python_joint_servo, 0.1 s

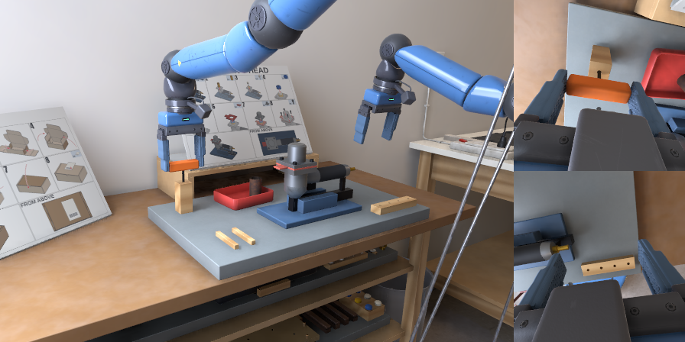R joints -8 4 109 -2 -102 9, 490 -165 203, 20 -1 -98, -3 -100 0, 94. L joints 8 47 33 0 -81 -9, 664 297 151, -3 0 -100, -2 -100 0, 79. Torso joints 845. Base. Camera -278 743 419, 79 -55 -27, -57 -82 2
right.servo_j([-0.142, 0.071, 1.909, -0.036, -1.781, 0.159])
right.gripper.move(0.094)
left.servo_j([0.139, 0.814, 0.580, -0.002, -1.420, -0.162])
left.gripper.move(0.079)
torso.move(0.845)
base.move(0.000, 0.000, 0.000)

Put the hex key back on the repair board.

left.servo_j([0.138, 0.815, 0.579, -0.002, -1.420, -0.162])
left.gripper.move(0.094)
